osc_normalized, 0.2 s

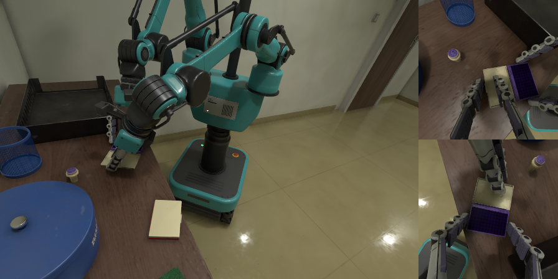R 647 -167 18, 36 10 -93, 27 -96 0, 89. L 745 -145 27, -5 -50 -86, -94 -26 20, 26. Camera 1098 168 435, -80 -16 -58, -29 95 14

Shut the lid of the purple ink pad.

[0.000, 0.000, 0.000, 0.000, 0.000, 0.000, -0.47, -0.032, -0.007, 0.030, 0.000, 0.000, 0.000, 0.55]
